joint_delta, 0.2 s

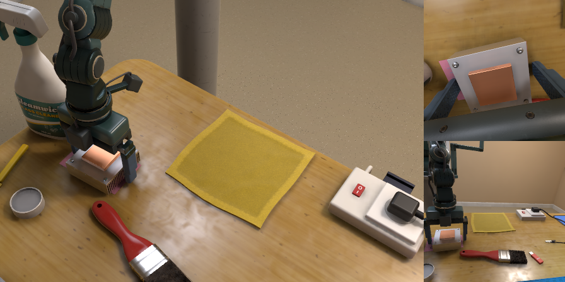R joints 25 60 83 0 37 14, 495 -225 771, 0 0 -100, 63 78 0, 110. Camera 1038 -122 1423, -65 11 -75, 14 99 2

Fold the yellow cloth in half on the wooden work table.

R500500501500499500500
